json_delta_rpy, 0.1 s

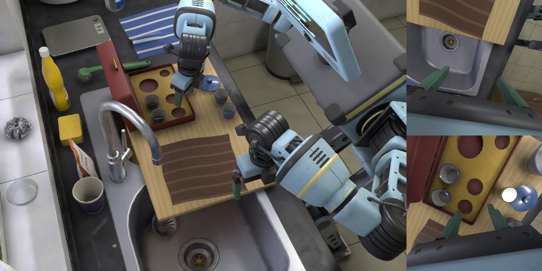R 519 -168 82, 12 -13 -98, -76 -65 0, 60. L 456 248 150, -1 0 -100, -100 -1 1, 110. Base. Camera 784 821 1141, -20 -60 -77, -95 33 -1

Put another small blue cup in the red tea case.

{"right": {"position": {"x": -19.3, "y": 10.1, "z": 0.1}}}
